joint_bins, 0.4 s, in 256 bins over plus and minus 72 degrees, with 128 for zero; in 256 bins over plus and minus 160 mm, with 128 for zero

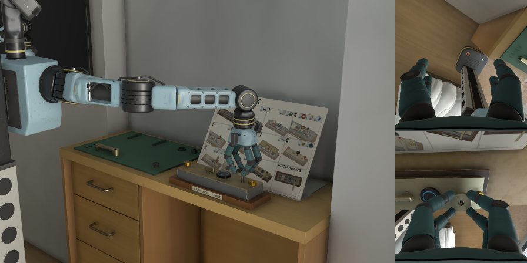R joints 73 95 -78 55 -85 86 -124, 294 -729 97, 2 0 -100, -11 -99 0, 19, tips 19 -18 131, 19 17 130, -19 17 131, -19 -17 130. L joints 132 86 -99 134 -64 111 -15, 299 300 257, 0 0 -100, 39 -92 0, 112, tips 19 66 131, 19 -66 131, -19 -66 131, -19 66 131. Torso joints 653. Base. Camera -931 -1423 613, 79 55 -27, 58 -82 0

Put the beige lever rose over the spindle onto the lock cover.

128 128 128 129 128 128 129 9 128 128 128 128 128 128 128 128 128 128 128 128 128 128 128 128 128 128 128 255 128 128 128 128 128 128 128 128 128 128 128 128 128 128 128 128
